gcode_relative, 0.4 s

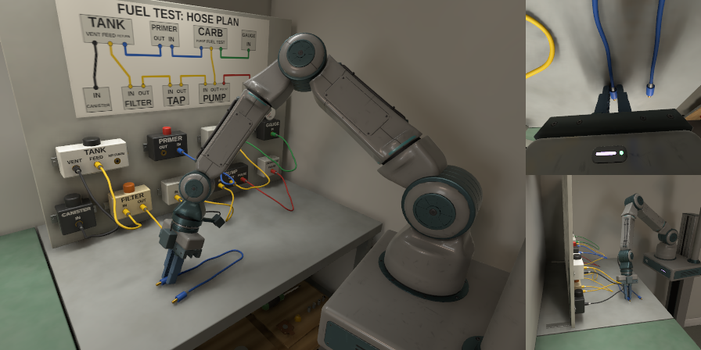R 521 279 15, 6 37 -93, -99 14 -1, 12. Camera 5 610 509, 57 -73 -37, -78 -63 4

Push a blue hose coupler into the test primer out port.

G91 G1 X1.7 Y-7.3 Z44.1 A0.0 B0.1 C-2.0 S0.4
